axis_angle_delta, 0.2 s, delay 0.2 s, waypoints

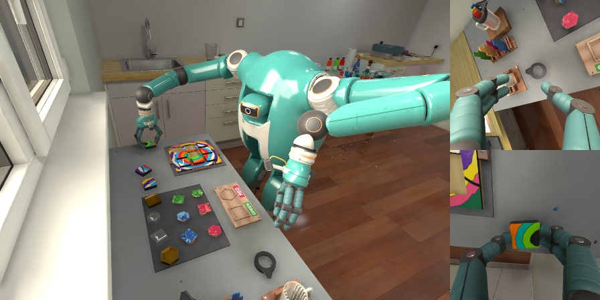R 482 -314 25, 1 -1 -100, 100 -1 1, 42, tips 0 -29 145, 12 30 146, -12 30 146. L 379 407 165, 42 19 -89, -56 -72 -42, 52, tips 0 35 145, 12 -34 146, -12 -34 146. Base. Camera 726 634 598, -49 -68 -54, -83 56 6

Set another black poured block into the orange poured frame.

right position: -2.6 2.9 4.1; rotation: -0.13 -0.60 0.79 18.5; gripper: 2.8; thumb: 0.0 1.1 -0.2; index: 0.0 -0.8 -0.2; middle: 0.0 -0.8 -0.2
left position: 0.0 -0.1 0.1; gripper: 5.1; thumb: 0.0 0.1 0.0; index: 0.0 0.0 0.0; middle: 0.0 0.0 0.0
base: -0.1 0.0 0.0
